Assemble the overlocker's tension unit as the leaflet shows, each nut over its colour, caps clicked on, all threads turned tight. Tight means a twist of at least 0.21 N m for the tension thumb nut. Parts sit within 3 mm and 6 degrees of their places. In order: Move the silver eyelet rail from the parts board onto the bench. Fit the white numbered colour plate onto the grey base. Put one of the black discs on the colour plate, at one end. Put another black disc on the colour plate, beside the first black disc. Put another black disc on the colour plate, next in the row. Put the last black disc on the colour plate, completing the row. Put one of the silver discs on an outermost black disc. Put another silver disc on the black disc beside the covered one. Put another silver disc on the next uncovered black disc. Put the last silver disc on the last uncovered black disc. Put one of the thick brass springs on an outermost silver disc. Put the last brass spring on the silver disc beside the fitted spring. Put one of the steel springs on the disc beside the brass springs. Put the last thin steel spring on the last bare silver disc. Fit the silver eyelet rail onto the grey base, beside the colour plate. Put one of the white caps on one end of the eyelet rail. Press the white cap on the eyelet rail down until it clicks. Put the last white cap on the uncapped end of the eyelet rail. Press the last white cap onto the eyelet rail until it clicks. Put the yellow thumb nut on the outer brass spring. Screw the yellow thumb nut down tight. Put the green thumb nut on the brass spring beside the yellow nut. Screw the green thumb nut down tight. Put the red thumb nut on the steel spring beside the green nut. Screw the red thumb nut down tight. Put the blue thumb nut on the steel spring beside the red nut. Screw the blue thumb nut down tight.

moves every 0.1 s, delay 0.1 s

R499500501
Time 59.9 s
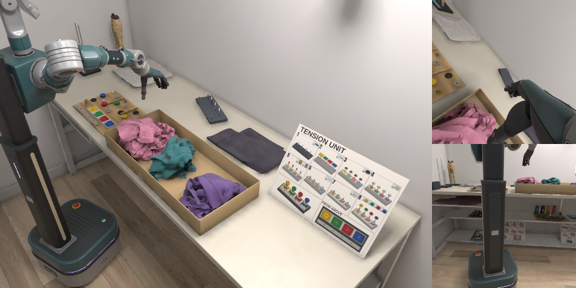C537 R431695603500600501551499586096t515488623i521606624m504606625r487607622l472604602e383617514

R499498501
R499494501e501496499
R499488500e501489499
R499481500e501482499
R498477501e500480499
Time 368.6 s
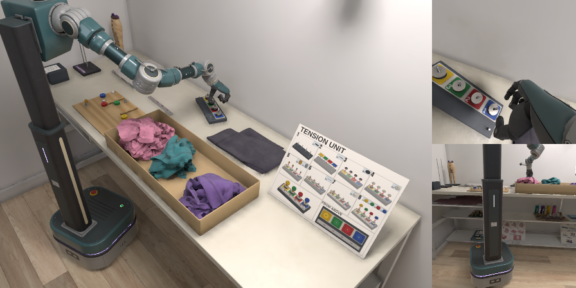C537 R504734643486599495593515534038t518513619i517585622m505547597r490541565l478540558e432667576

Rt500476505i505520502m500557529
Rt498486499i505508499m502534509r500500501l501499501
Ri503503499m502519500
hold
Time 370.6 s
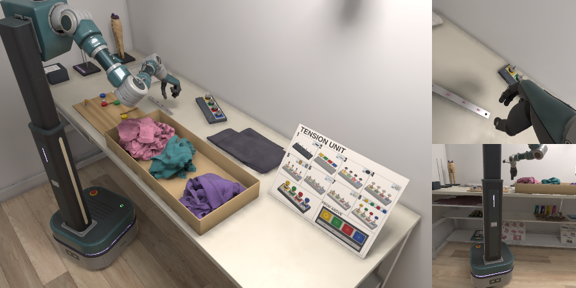C537 R438730658493600495581509558029t515522624i524566625m506567625r490540566l479539559e417674562

R443500512501494499500t500501500i500502500m500502500
R443500512501494500500t500501500m500501501
R443500512501493500500r500501500
R444500513501493499500e482519512
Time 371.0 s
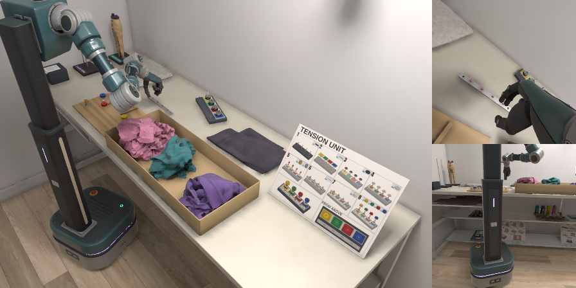C537 R415730663494600495576507565028t515525624i524568625m506568625r490540566l479539559e408683566

R444500512501493499500
R444501512501493499500
R443502512501493500500
R443504512500494500500
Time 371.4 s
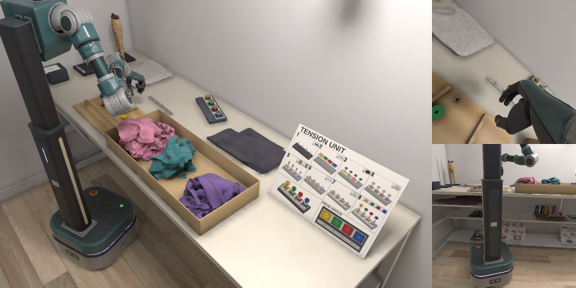C537 R392731668496600496569505572028t515525624i524568625m506568626r490540566l479539559e398692571

R444505512501494499500e472518517
R444507513501493499500e473515516
R444508512501493499500e472513516
R444509512501493500500e470512516
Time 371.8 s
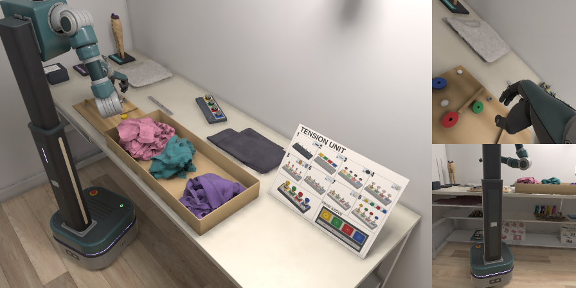C537 R369733673498600497562503578028t515525624i524568625m506568626r490540566l479539559e386699579

R444509512501494500500e469511515
R444509512501494500500e469509516
R444509512501493499500e470508517
R445510512501493499500e471506517
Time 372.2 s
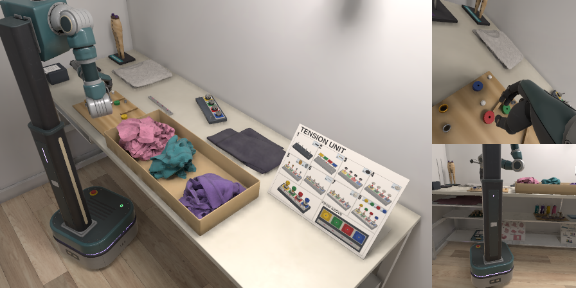C537 R347737678499600498555502583028t515525624i524568625m506568626r490540566l479539559e373703586

R446510512501494500500e471505517
R452513510501495500500
R461516508501495500500
R475517505
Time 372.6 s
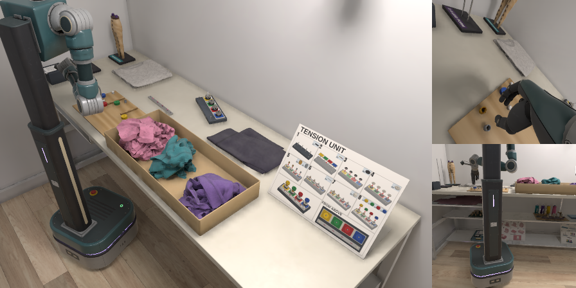C537 R327742682500600499548500588028t515525624i524568625m506568626r490540566l479539559e362704592

R488515502
R496510500
R499504500
hold
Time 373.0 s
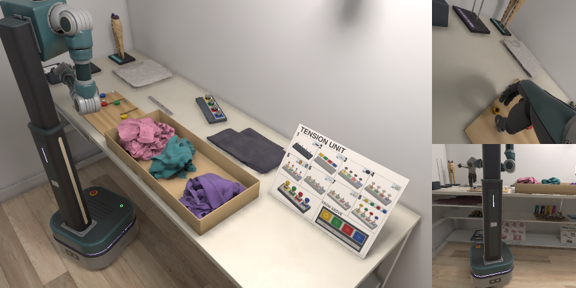C537 R324747683500600500547500588028t515525624i524568625m506568626r490540566l479539559e361704592

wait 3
R500500501
hold
hold
R500501500
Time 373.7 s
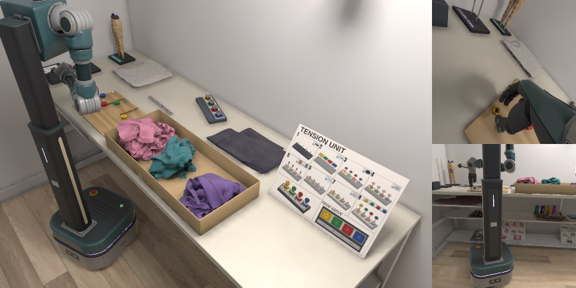C537 R325747683500600500547500588028t515525624i524568625m506568626r490540566l479539559e361704593

hold
hold
R498505501
R497510501
R497514501
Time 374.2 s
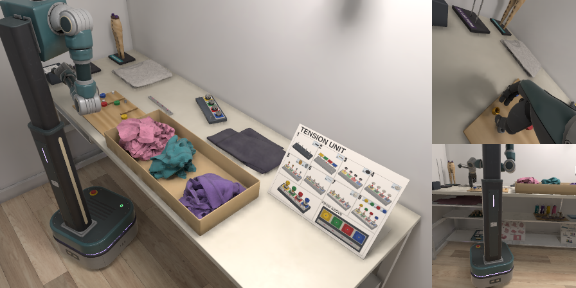C537 R324748683500600500547500588028t515525624i524568625m506568626r490540566l479539559e361704593

R498514500
R499509500
hold
Rt500502500i500499500m500498500
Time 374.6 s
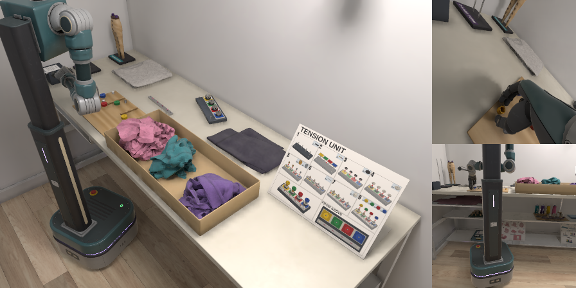C537 R324752684500600500547500588028t515525624i524568625m506568625r490540566l479539559e361704593

Rt500505500i500496500m500495500
hold
Rt500505500i500496500m500495500
Rt500505500i500496500m500495500
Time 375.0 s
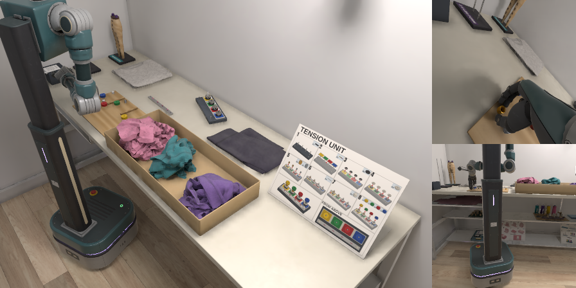C537 R324752683500600500547500588021t515528625i524564625m506563625r490540566l479539559e361704593

Rt500505500i500496500m500495500
Rt500506499i500496500m500495500
Rt500507499i500496500m500495500
Rt500508499i500496500m500495500
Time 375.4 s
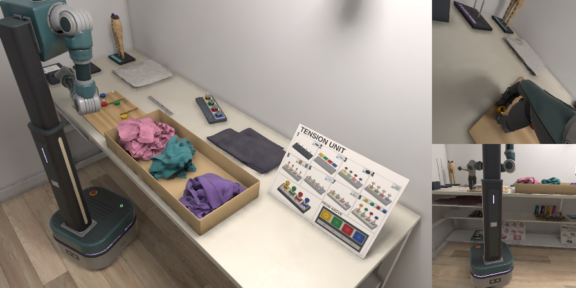C537 R324752683499600500547501588013t515530625i524559625m506557625r490540566l479539559e361704593

Rt500502500i500496500m500499500
Rt500503499i500499500m500499499
Rt500508497i499498499m500497498r500500499
Rt501513496i499497498m500495497r500500497l500500498
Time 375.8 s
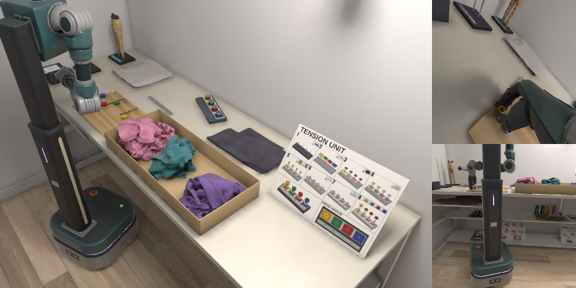C537 R324752684500600500547500588011t515531625i524558625m506556625r490540566l479539559e361704593

Rt501514496i499496498m499494498l501500497
Rt501512497r500500497
Ri499495499r500500497l501501497
R500502500
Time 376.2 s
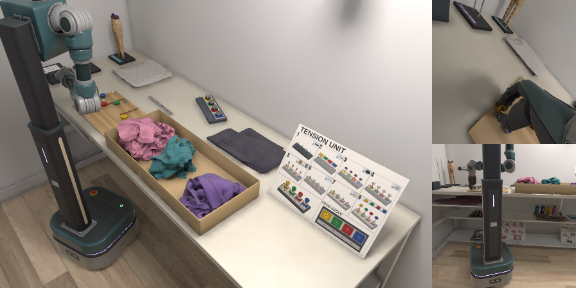C537 R324752684500600500547500588009t515533624i524558625m506555625r490540562l479539556e361704593

Rr500500497l500500498
Ri499495498r500500497l500500498
R500501500
R501493500r500501497l500501498
R503483500e504500501
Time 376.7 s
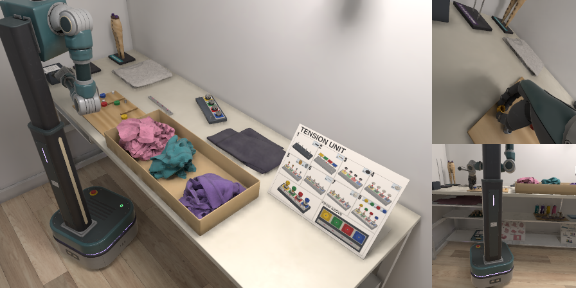C537 R324752684500600500547500588009t515533624i524558625m506555625r491540559l479540553e361704593

R511474500t500507498i499496499m501497498
R522471501500501500500r499501499l500501499
R537475501500502500500
R548482501500503500500r499502499
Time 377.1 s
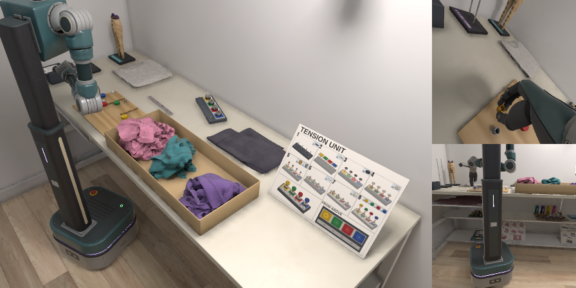C537 R330742684500600500548500588010t515533624i524558625m507556625r490542557l479541551e365704592

R554488501500503499500e533498493
R555490501500503499500e535496494
R555491501500503499500e535494493
R555491501500503500500e534493493
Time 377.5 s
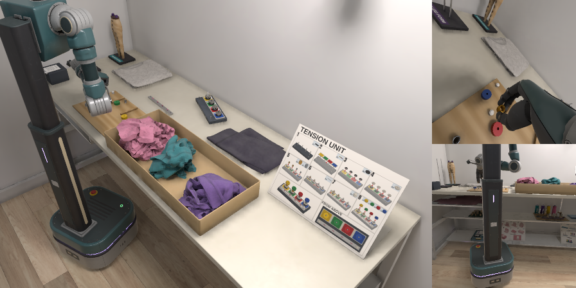C537 R352736684500600500552500585010t515532624i523558625m507556625r490543556l478541551e379703589

R555491501500503500500e534492493
R555491501500503500500e533490494
R555492501500503499500e532488494
R555493501500504499500e532487494
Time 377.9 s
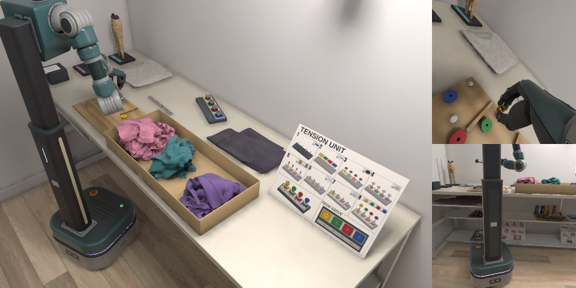C537 R376733684500600500555500583010t515532624i523558625m507556625r490543556l478541551e393699586

R554494500
R555496501500503500500
R555498501500503500500
R555499500500504499500
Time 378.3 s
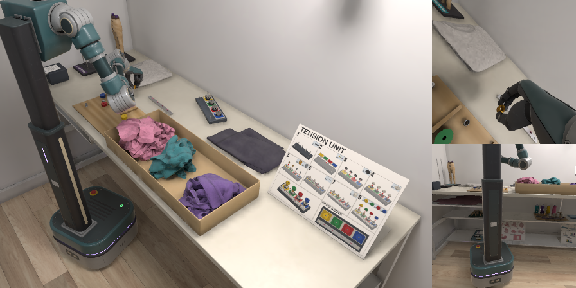C537 R399731685500600500559500581010t515533624i523558625m507556625r490543556l478541551e405693584

R555499500500503499500
R555499501501503500500
R556499501501503500500e525482497
R555499500500504499500
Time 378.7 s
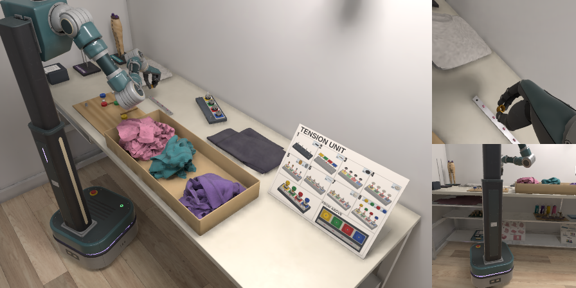C537 R422731685500600500563500578010t515532624i523558625m507556625r490543556l478541551e414686582

R556499500500503499500m499497499
R554499500500503500500t500508498
R555499500500503500500
R555499501500503499500t500509497i499495498m500496498
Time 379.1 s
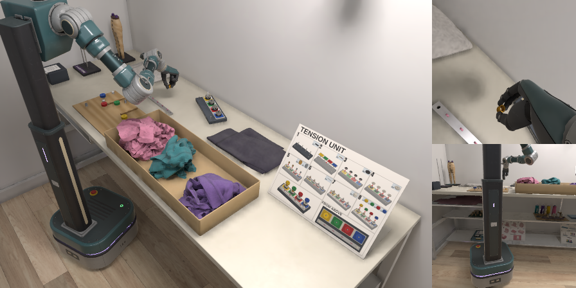C537 R445731685500600500566501575010t515533624i523558625m506556625r490543556l478541551e422681584

R556499501501503499500t499508498
R555499500501503499500t499509497l500501500
R555499500500504500500t500510497i499494498m500495498
R554499500500504500500t500511497
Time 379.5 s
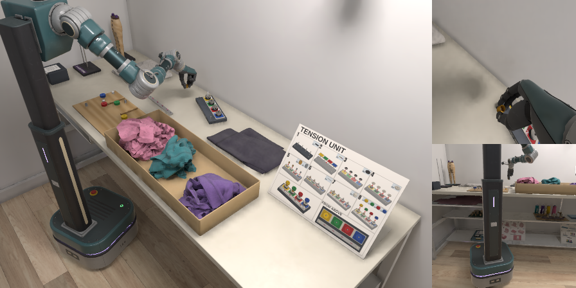C537 R468731686500600500569500572009t515533624i523558625m506556625r490543556l478542551e427677589

R548500500
R541502500501502499500
R528505500
R515507500500501499500
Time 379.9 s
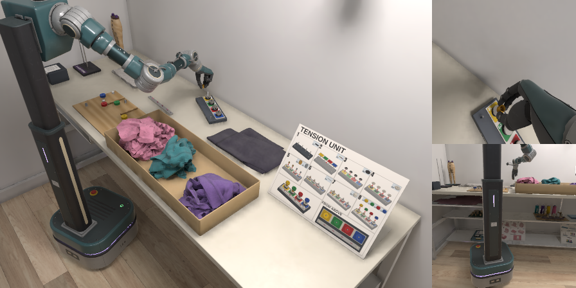C537 R488732686499600500572500570009t515533624i524558625m506556625r490543556l478542551e431674597

R505505499
Rt500507498i499496498m500497498
hold
Ri499496499
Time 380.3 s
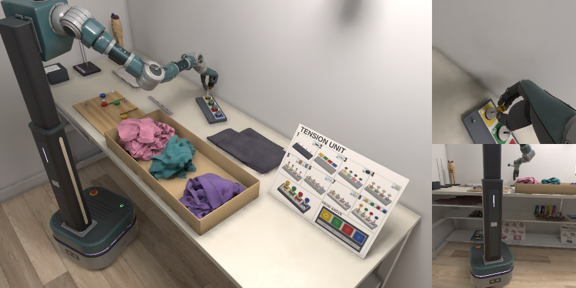C537 R491734686500600500572500569009t515533624i524558625m506556625r490543556l478542551e431674598

R499499500
hold
Rt501508498i500496499
R498501500
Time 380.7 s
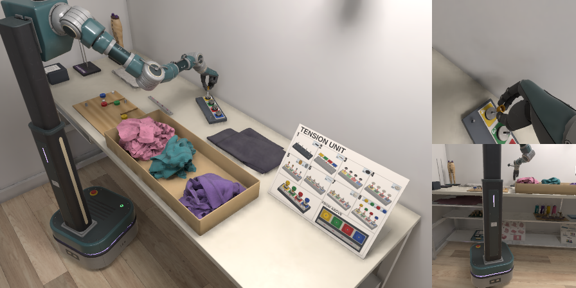C537 R491734686500600500572500569010t515533624i523558625m507556625r490543556l478542551e431674598

R498502500
R498502499
R498502499
R498503499
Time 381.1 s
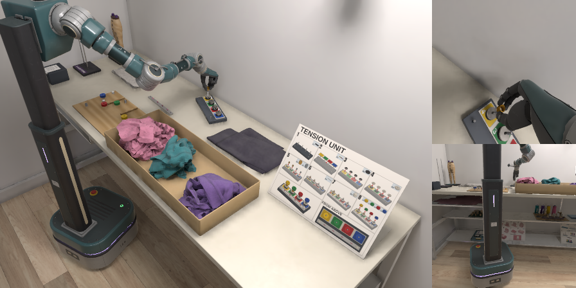C537 R491735686500600500572500569009t515533624i524558625m507556625r490543556l478542551e430675598

R499503500
R499504500
R499504500
R498504499
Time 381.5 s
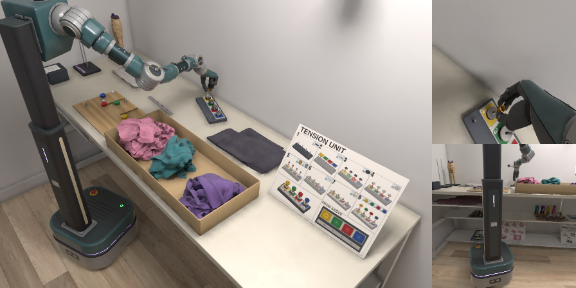C537 R491737686500600500572500569009t515533624i524558625m507556625r490543556l478542551e430675599

R498504499
R498504499
R499504499
R499504499
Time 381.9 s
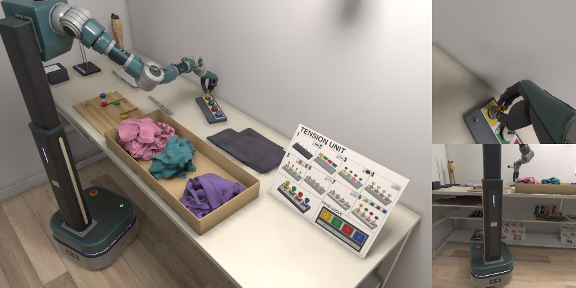C537 R491739686500600500572500569009t515533624i524558625m507556625r490543556l478542551e429676599

R499504500
R498504500
R498504500
R498504499
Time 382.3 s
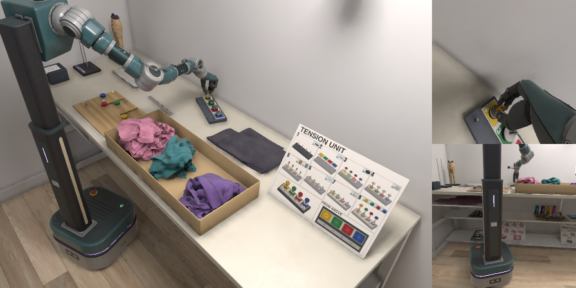C537 R491741686500600500572500569009t515533624i524558625m507556625r490543556l478542551e429677600

R499504499
R499504500
R498503500
hold
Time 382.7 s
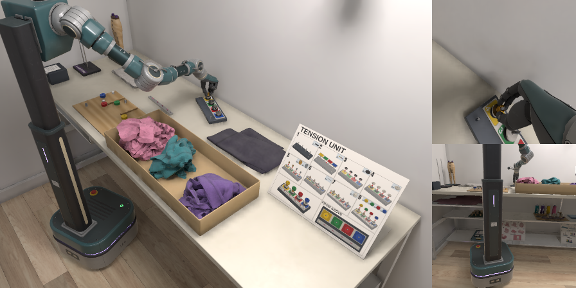C537 R491743686500600500572500569009t515533624i524558625m507556625r490543556l478542551e428677601

R499500499
hold
hold
hold
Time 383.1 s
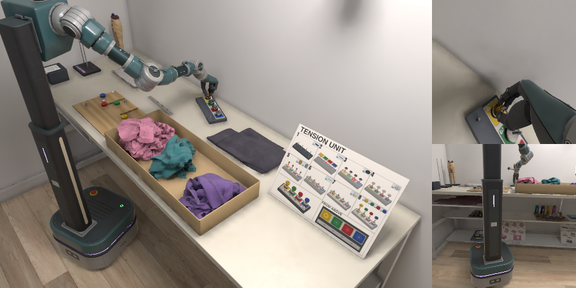C537 R491743686500600500572500569009t515533624i524558625m507556625r490543556l478542551e428677601

Rt500505499i499498499m500498499
Rt500501500i500499500m500499500
Rt500499500i500501500m500501500
Rt500499500i500502500m500502500
Rt500498500i500503500m500503500
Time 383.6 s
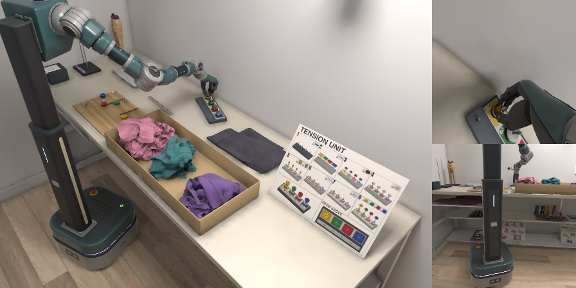C537 R491743686500600500572500569012t515531625i524559625m507557625r490543556l478542551e428677601

Rt500498500i500503500m500503500
R498498500t500495500i500506500m500508500r500499502l500499502
Rt500497500r500497504l500499503
Rr501497505l501498505
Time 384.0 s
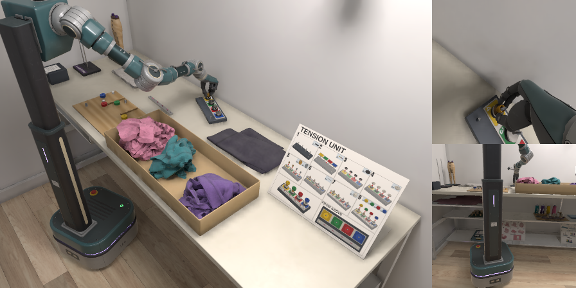C537 R491743686500600500572500569021t515528625i524564625m507563625r490542557l478542552e428677601

Rr500499506l501499503
Rr500500504l501498504
Rr500501503
R499495499t500499500i499502500m500502500r500500502l501499503
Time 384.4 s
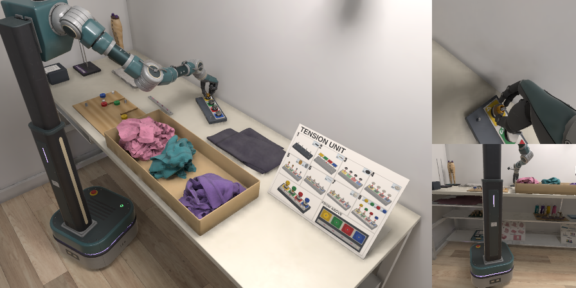C537 R491743686500600500572500569025t515527625i524566625m507566625r490540563l479539557e428677601

R498486499r500500502l500500502
R495478497500501500500
R487473494500503500500t500499500r500500501
R477475489500505500500
